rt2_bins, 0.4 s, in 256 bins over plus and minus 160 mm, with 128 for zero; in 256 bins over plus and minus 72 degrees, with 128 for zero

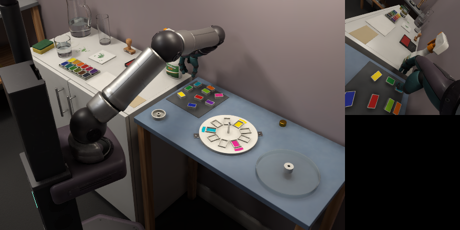R 593 252 94, 0 0 -100, -30 95 0, 31, tips 15 24 124, 24 70 125, 6 70 125, -10 40 66, -21 39 60. Base. Camera -180 -966 1006, 39 68 -62, 87 -50 0

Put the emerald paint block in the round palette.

0 128 128 101 128 128 128 171 128 128 128 128 128 128 128 128 128 128 128 128 128 128 128 128 128 128
